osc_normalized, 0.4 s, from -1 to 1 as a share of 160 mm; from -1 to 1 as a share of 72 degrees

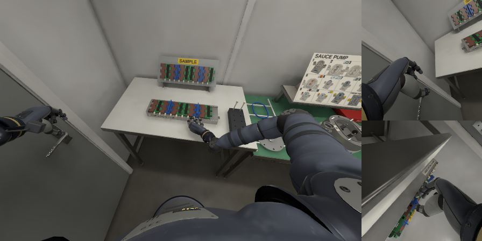R 577 -205 59, 94 -32 -9, 30 94 -17, 22, tips 15 28 125, 24 65 125, 6 66 125, -10 40 66, -21 39 59. L 478 375 287, 26 0 -97, -97 0 -26, 29, tips 15 -17 125, 15 -77 125, 6 -44 74, -10 -40 66, -22 -39 60. Base. Head -11 52. Camera 122 -14 664, 60 -12 -79, -19 -98 0

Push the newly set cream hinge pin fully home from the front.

[-0.078, 0.020, 0.046, 0.027, 0.061, -0.078, 0.53, 0.000, 0.000, 0.000, 0.000, 0.000, 0.000, 0.000, 0.000, 0.000, 0.000, 0.000, 0.000, 0.000, 0.000, 0.000, 0.000, 0.000, 0.000, 0.000, 0.000, 0.000, 0.41, 0.000, 0.000, 0.000, 0.000, 0.000, 0.000, 0.000, 0.000, 0.000, 0.000, 0.000, 0.000, 0.000, 0.000, 0.000, 0.000, 0.000, 0.000, 0.000, 0.000]
